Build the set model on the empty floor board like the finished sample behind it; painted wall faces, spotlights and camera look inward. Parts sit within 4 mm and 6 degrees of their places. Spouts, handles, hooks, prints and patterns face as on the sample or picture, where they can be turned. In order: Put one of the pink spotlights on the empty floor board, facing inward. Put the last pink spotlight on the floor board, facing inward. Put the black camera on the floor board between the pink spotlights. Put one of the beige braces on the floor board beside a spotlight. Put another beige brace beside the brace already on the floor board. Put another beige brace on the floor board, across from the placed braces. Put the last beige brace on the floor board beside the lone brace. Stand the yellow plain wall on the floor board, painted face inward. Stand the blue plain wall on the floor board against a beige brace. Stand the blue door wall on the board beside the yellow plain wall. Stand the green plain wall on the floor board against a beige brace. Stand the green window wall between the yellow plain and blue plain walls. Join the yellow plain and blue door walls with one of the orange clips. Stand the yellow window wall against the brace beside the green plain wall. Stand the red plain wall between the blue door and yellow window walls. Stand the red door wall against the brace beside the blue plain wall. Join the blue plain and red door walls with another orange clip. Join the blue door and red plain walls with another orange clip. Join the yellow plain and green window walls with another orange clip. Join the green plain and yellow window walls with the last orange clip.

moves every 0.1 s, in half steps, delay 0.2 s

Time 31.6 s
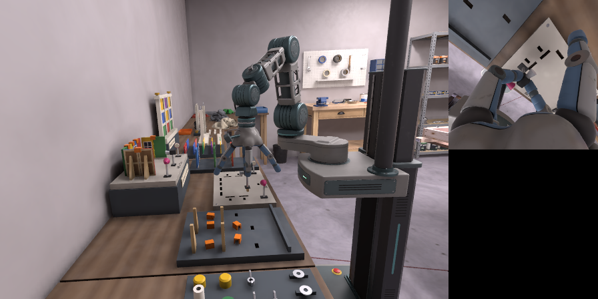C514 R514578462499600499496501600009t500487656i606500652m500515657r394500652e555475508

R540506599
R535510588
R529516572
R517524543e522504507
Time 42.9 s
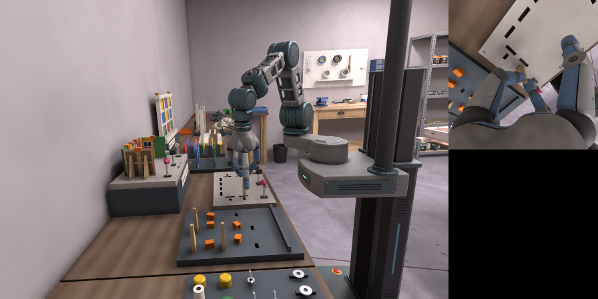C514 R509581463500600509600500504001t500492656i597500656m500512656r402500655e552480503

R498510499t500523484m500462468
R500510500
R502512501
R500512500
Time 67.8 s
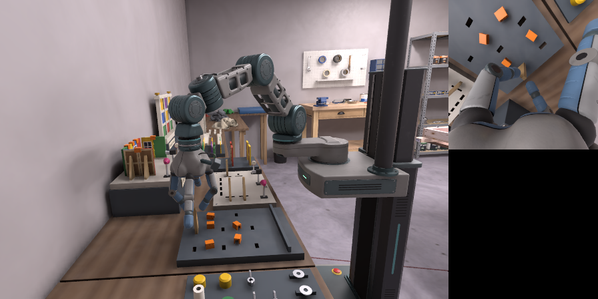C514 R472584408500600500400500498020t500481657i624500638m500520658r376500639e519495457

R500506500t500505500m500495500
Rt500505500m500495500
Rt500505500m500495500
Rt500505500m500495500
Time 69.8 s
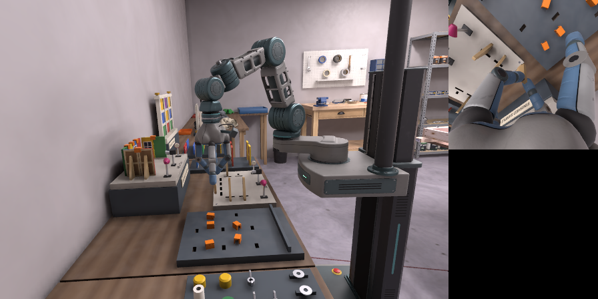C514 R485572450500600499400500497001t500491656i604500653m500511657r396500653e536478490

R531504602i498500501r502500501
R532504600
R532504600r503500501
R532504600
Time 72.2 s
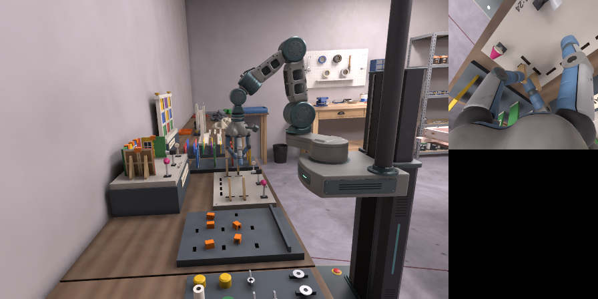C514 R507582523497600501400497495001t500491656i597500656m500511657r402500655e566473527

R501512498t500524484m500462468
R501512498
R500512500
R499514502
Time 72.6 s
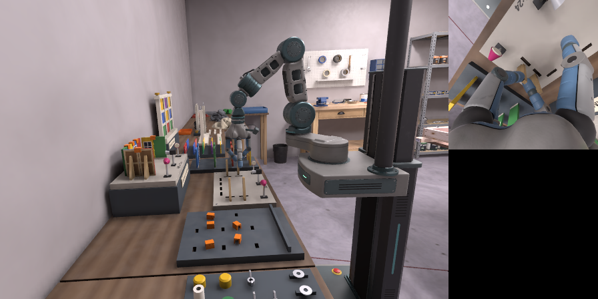C514 R507584523497600501400497495001t500491656i597500656m500511657r402500655e564473527

R500514500
R500516500
R500516500
R500518500
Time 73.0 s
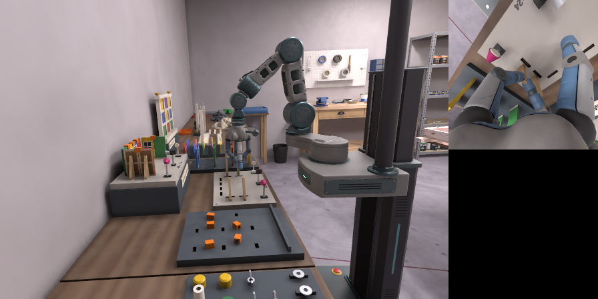C514 R507587523497600501400497495001t500491656i597500656m500510657r403500655e563473526

R500500500t500525483m500463470
hold
hold
hold
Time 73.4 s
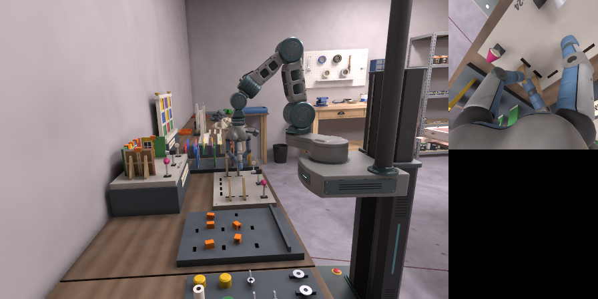C514 R507586523497600501400497495001t500491656i597500656m500510657r403500655e563473526

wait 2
R500500500t500513492m500479487
R500498500t500499500m500499500
Rt500498500m500502500
Rt500496500m500504500
Rt500490500i508500496m500510499r492500496
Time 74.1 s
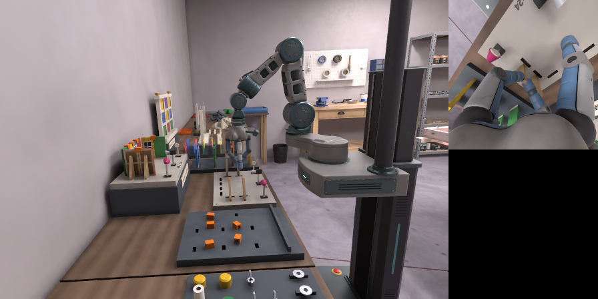C514 R507586523497600501400497495004t500489657i597500656m500512657r403500655e563473527

R500496500t500487500i515500491m500512499r486500492
R500480500t500491501i517500490m500509500r481500488
R502466504i516500489r483500489
R510458521503500499500i514500490m500501501r487500490
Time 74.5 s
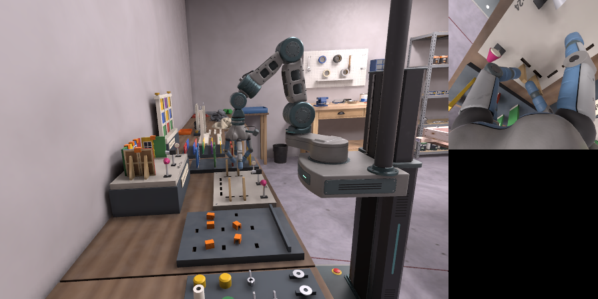C514 R507585523497600501400497495027t500477657i609500650m500522657r391500649e564473527

R519458544506500499500i510500492r491500493
R530466570508502498500i507500494
R538474590511502498500r497500497
R543482601511500498500
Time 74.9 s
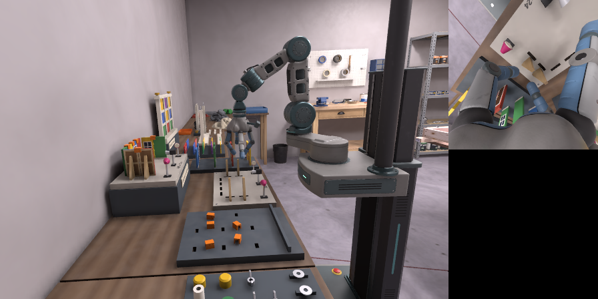C514 R510577529497600503400497495029t500476657i622500640m500524657r379500640e571472528

R543486601511500498500r499500499
R543494598511502498500
R538500588511502498500
R526512563508500498500
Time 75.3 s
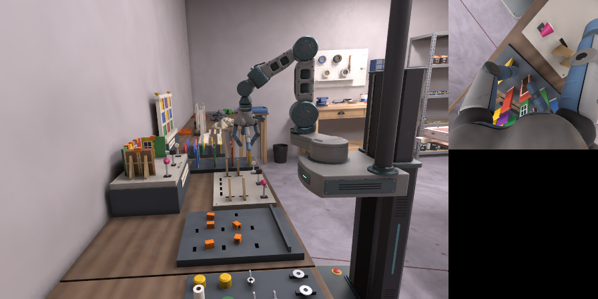C514 R519573551498599511400499496029t500476657i624500638m500524658r376500638e580472530

R514518533506500499500
R506514513
hold
hold
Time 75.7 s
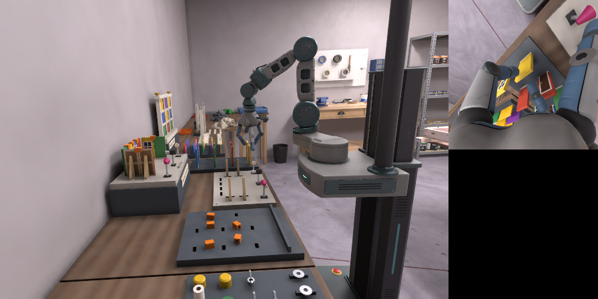C514 R523576562499599515400500496029t500476657i624500638m500524658r376500638e581472532

hold
hold
hold
R500510500t500505500m500495500
R498518499
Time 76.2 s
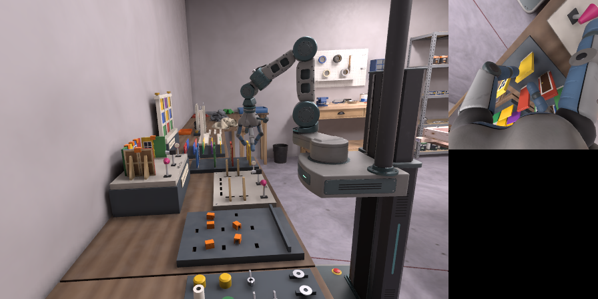C514 R523576562499599516400500496029t500476657i624500638m500524658r376500638e581472532

R498520499t500505500m500495500
R500518500t500505500m500495500
R500512500t500505500m500495500
Rt500505500m500495500
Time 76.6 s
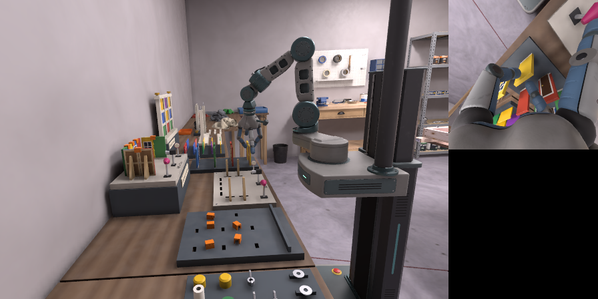C514 R523580562499599516400500496018t500482658i624500638m500518658r376500638e578473533

Rt500505500m500495500
R500500500t500505500m500495500
Rt500505500m500495500
R500498500t500501499m500498499
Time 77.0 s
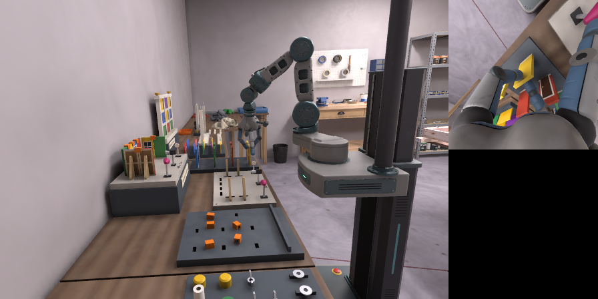C514 R523580562499599516400500496007t500488658i624500638m500513658r376500638e578473533

R500488500t500510493i499500501m500483489r502500502
R500472500t500520486i496500504m500469477r504500504
R498446496t500526481i493500506m500461468r507500506
R494426487i493500506m500463469r507500505
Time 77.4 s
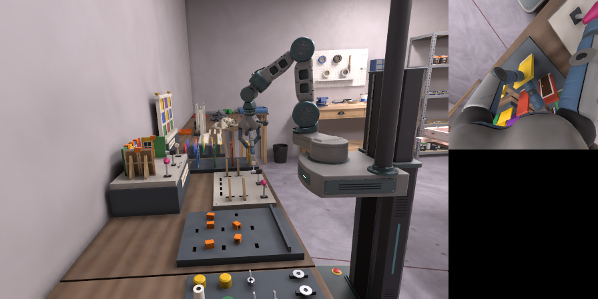C514 R523579562499599516400500496003t500489657i623500639m500511657r377500639e579473533

R483420465t500525483i493500506r507500505
R471424440t500524483i493500505r507500505
R459438417i493500505r507500505
R454456407i494500504r507500505e477500499
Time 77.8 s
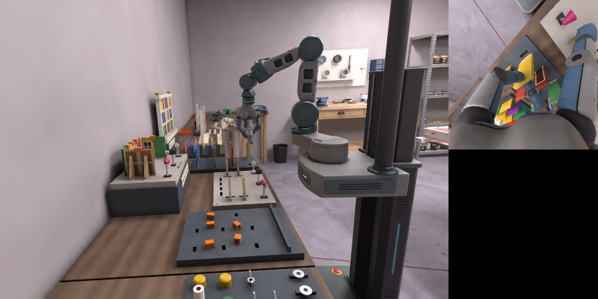C514 R521563557499599516400499496001t500490656i616500645m500510657r385500645e586472530

R451472400i493500504r507500505
R452482399i494500504r507500504
R451488397i494500504r507500504
R451494397i494500503r508500504
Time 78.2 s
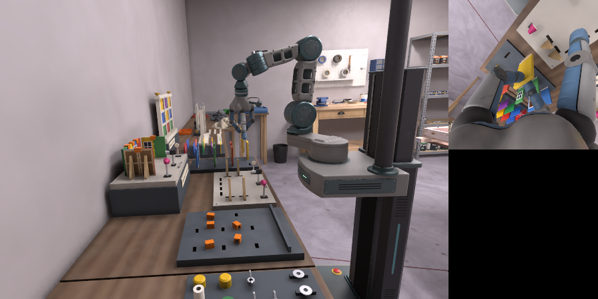C514 R510554535499599516400500496001t500490656i607500651m500510657r393500651e580473528

R452500399i498500501r507500504
R452504399
R452510399i498500501
R451518400
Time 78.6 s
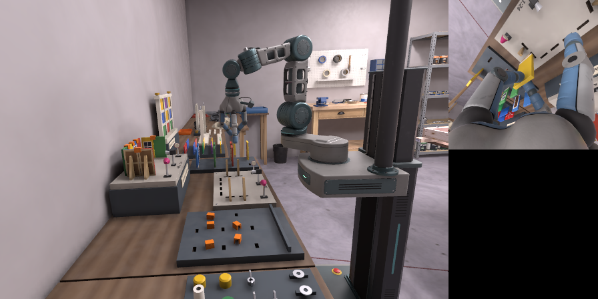C514 R502554516500599516400500496001t500490656i602500654m500510657r401500655e570472524

R453532404
R458546412
R467564430
R477576451
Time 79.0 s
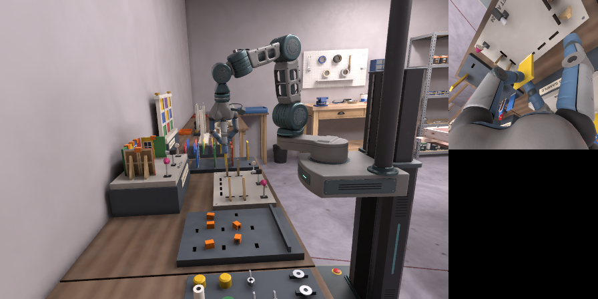C514 R492559495500599516400500496001t500490656i601500655m500510657r402500656e556473513

R488568475
R496550492
R499526502
hold
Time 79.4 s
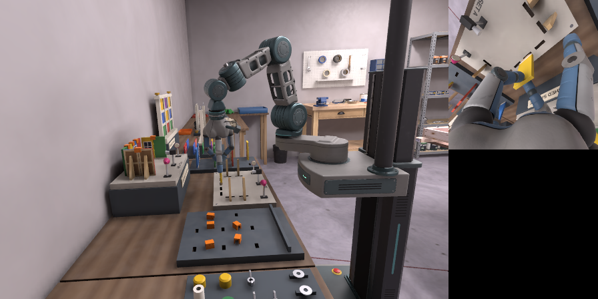C514 R487574485500599516400500496001t500490656i601500655m500510657r402500656e544476504

hold
hold
hold
R502502501501500503500
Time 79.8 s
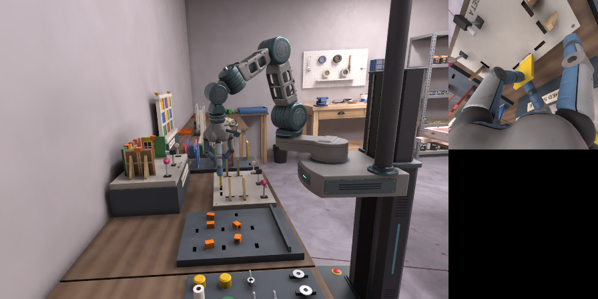C514 R487575486499599516400500496001t500490656i601500655m500510657r402500656e543476504

R503506502501500506500
R503508502
R503510499501498503500
R499512497
R500512500
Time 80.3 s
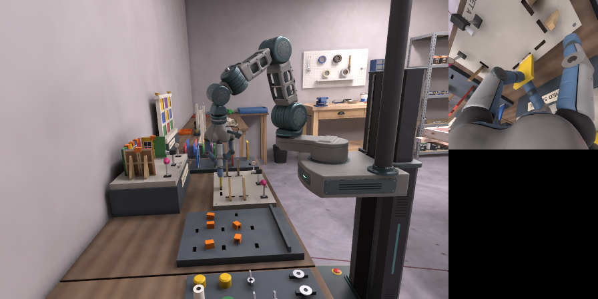C514 R488577486497599516400497496001t500490656i601500655m500510657r402500656e544475504

R500512500
R500510500
R500512500t500523484i498500501m500462468
R502514501
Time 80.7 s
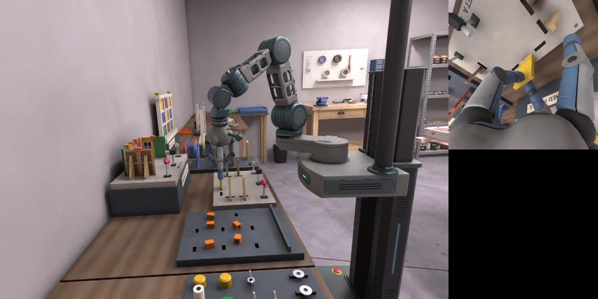C514 R488579486496599516400497495001t500490656i601500655m500510656r402500656e543476504

R501516503
R499516502
R500514500
R502518501
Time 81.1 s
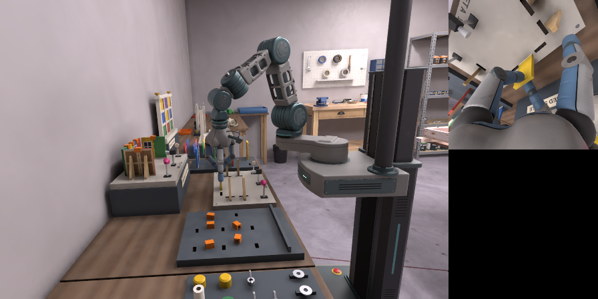C514 R488581486496599516400497495001t500490656i599500655m500510656r402500656e542476503

R500500500
Rt500524483m500464470
hold
hold
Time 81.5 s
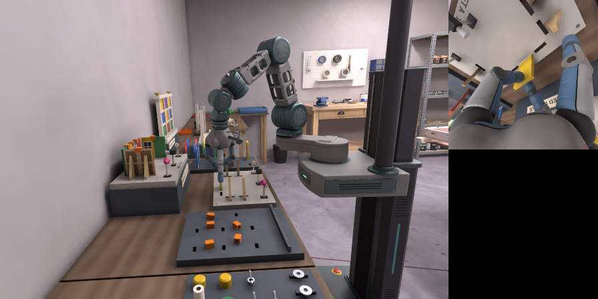C514 R488581486496599516400497495001t500490656i599500656m500510656r402500656e543476503

hold
hold
R502500501t500519488m500471479
R502498501t500507496m500489494
Rt500499500m500501500
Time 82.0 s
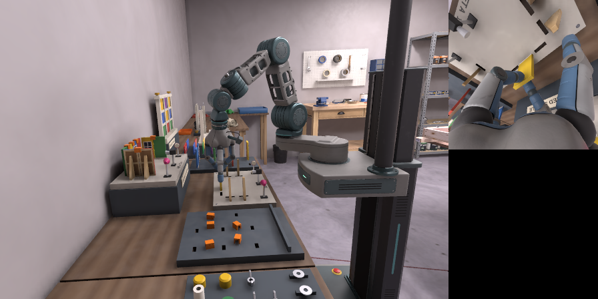C514 R488581486496599516400497495001t500490655i599500656m500510656r402500656e543476503

Rt500497500m500503500
Rt500495500m500505500
R500496500t500488501i512500493m500511500r487500493
R500484500i515500491m500511500r481500488
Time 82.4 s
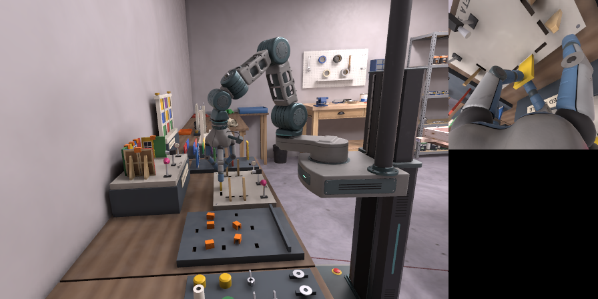C514 R488581486496599516400497495007t500488656i599500656m500513657r402500656e543476503

R499472502t500493501i515500491m500508500r480500487
R493468514i513500490r484500488
R485468533i511500492r490500492
R476476558m500500501r494500495
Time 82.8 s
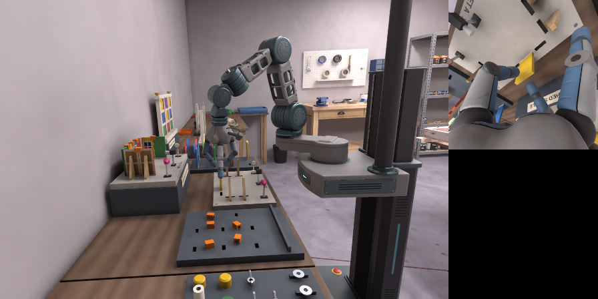C514 R487576487496599516400497495028t500477657i615500646m500524657r383500644e545475505

R467484579498502499500i506500495
R462490593499502497500r498500498
R460494596
R461496594
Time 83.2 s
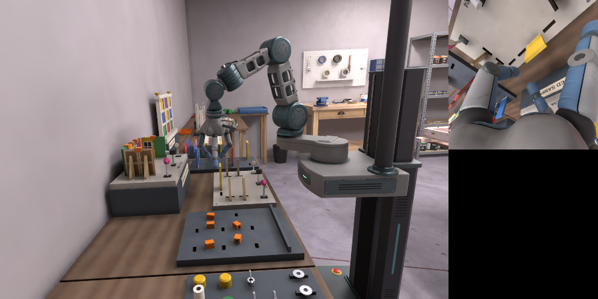C514 R481572502497599515400498496028t500477657i623500639m500524658r377500639e544476510

R461498594500500500500i501500499
R461500594
R460502593501500498500
R461502594
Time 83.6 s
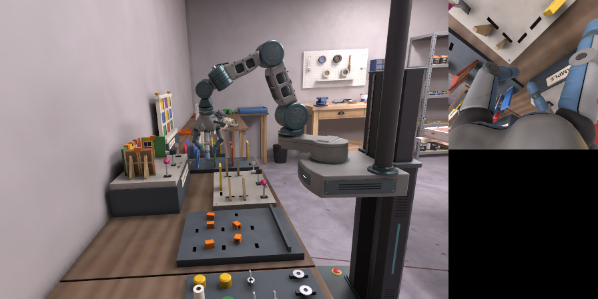C514 R472571522498599515400499496028t500477657i624500638m500524658r376500638e539478516

R460502593
R461504594
R461506594500500500500
R463508588
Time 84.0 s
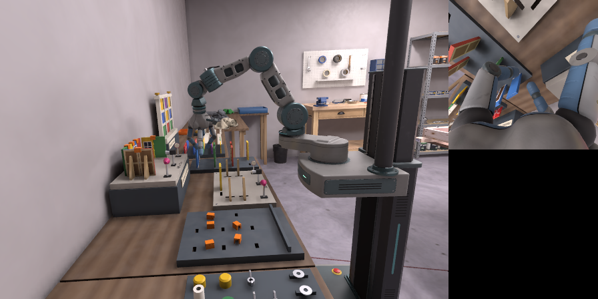C514 R464572542499599515400500496028t500477657i624500638m500524658r376500638e531483523

R467512579
R476516554
R487518530
R495512511
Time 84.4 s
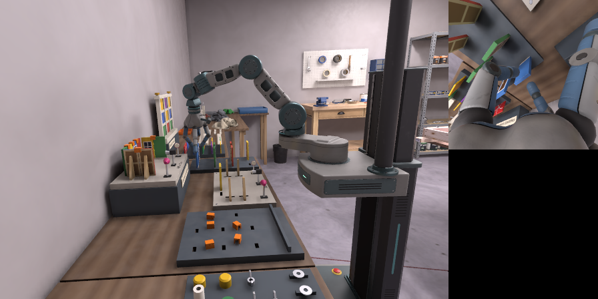C514 R457574558500599515400500496028t500477657i624500638m500524658r376500638e524488528

hold
hold
hold
R497508498t500504501m500494500
R497516498503500499500
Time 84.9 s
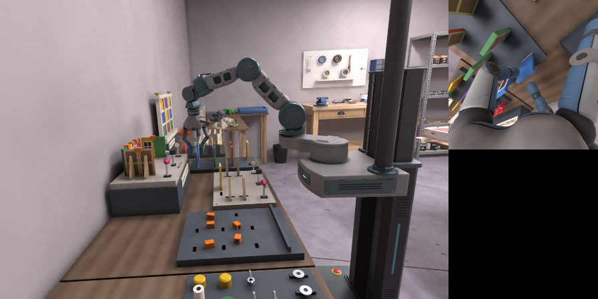C514 R456576560499599515400500496028t500477657i624500638m500524658r376500638e522490530

R497520498t500504500
R499516497t500506500m500494500
R500510500t500506500m500494500
R500506500t500505500m500494500
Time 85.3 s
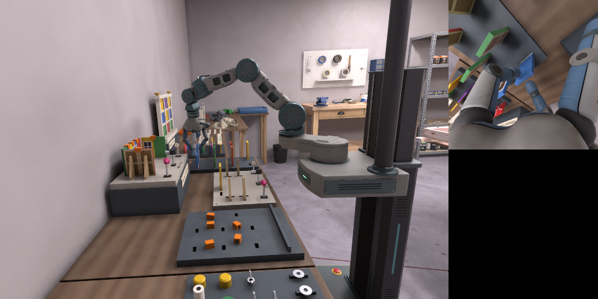C514 R456579560500599516400500496019t500481658i624500638m500519658r376500638e521491530

Rt500506500m500494500
Rt500506500m500494500
Rt500504500m500496500
R500498500t500510494i499500501m500483490r502500502
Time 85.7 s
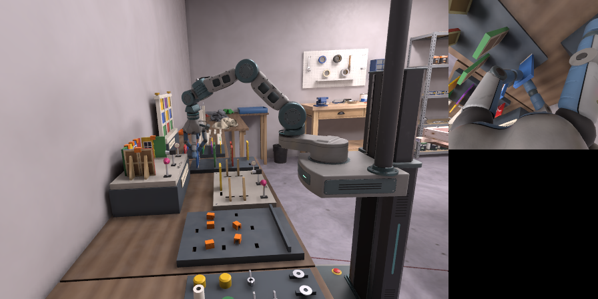C514 R456580560500599516400500496006t500488658i624500638m500512658r376500638e520491530

R500490500t500519486i496500504m500469476r505500505
R500478500t500526479i493500506m500459464r507500506
R502458497t500526481i493500506m500461467r507500506
R504442491500496500500i493500506r507500505e518486495
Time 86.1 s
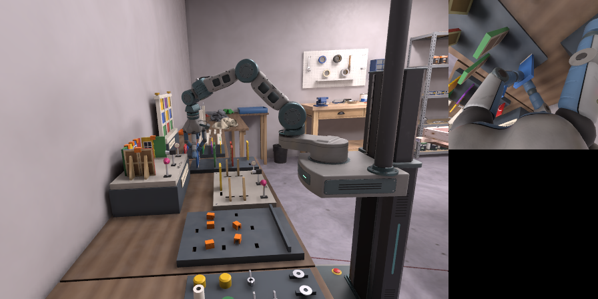C514 R456579560500599516400500496002t500490657i622500640m500510657r379500641e521491530

R514432468500486500500i493500505r507500505
R524430446500474500500i493500505r507500505
R534438424500462500500i494500504r507500505
R536450413500456500500i493500505r507500505
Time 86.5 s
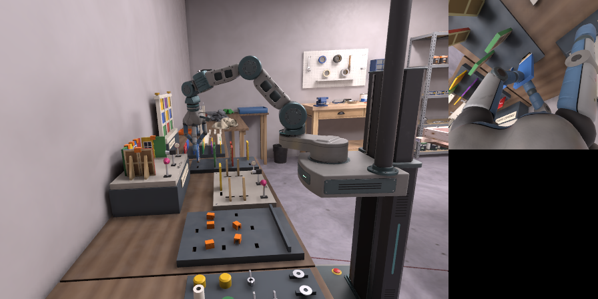C514 R457569557498599516400500491001t500490656i615500646m500510657r386500646e525487528

R540460411499454497500i493500504r507500504
R540466407499454497500
R540470404499454497500i499500500
R542474405498454499500t500525483i497500501r504500502
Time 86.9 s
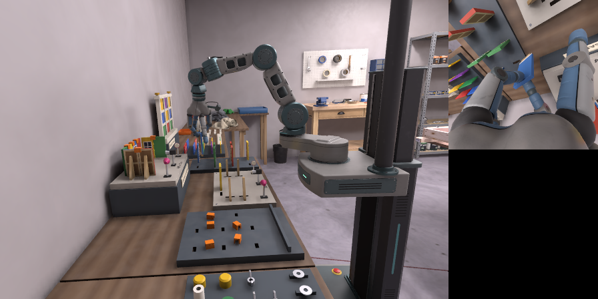C514 R466556537493599515409500458001t500490656i606500652m500510657r395500652e541477520

R542476405498454499500i495500502r505500502
R543478403498454499500
R541480402500454500500i494500503r504500502
R543482403501452498500
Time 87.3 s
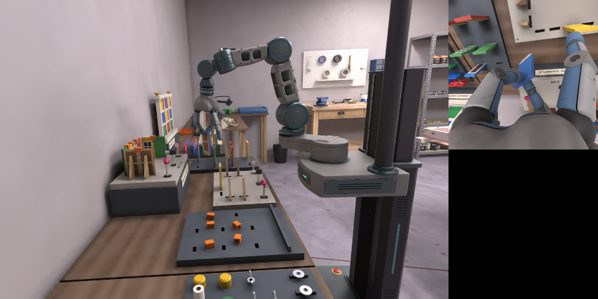C514 R475551517488599512429500430001t500490656i602500654m500510657r400500654e553473517

R542480405499452497500
R542480405498454499500
R540480404498454499500
R542482405499454497500
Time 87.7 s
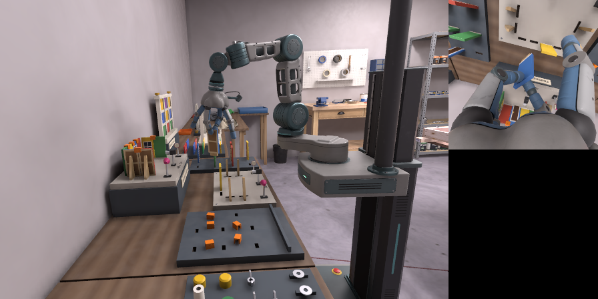C514 R483547496485599508457501410001t500490656i597500656m500510657r402500656e560472516

R540488404499456497500
R538496410498458499500
R532524427498466499500
R522554449498476499500
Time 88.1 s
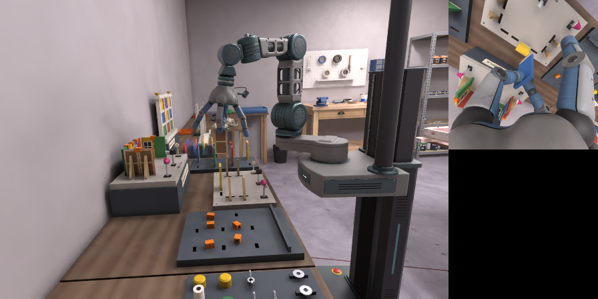C514 R491544479484599503485501401001t500490656i597500656m500510657r402500656e561472515

R511582473
R503598492500496500500
R502600501
R501594503
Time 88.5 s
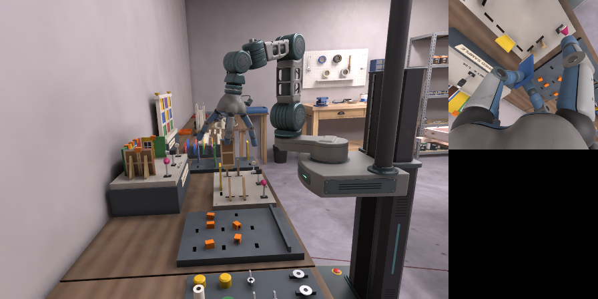C514 R496554467484599500504501400001t500490656i597500656m500510657r402500656e559472512

R499572504m500461467
R499548504
R499522502
hold
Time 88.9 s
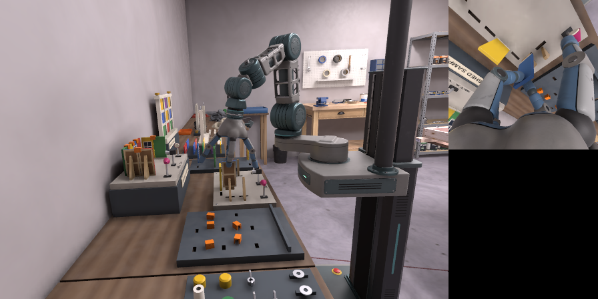C514 R496574467484599500504501400001t500490656i597500656m500510657r403500656e553473507

R500500500
hold
hold
R500502500497500501500
R501504496493500500500
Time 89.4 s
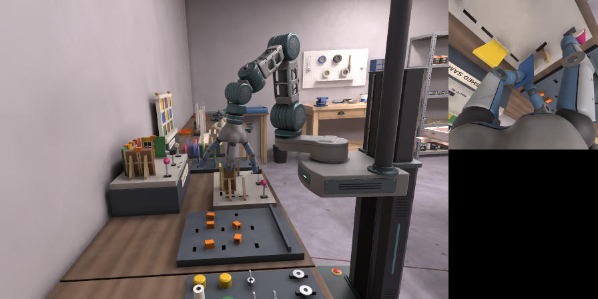C514 R497576467484599500504501400001t500490656i597500656m500510657r403500656e553473506

R503506495493500500500
R501508498
R500510500
R500512500
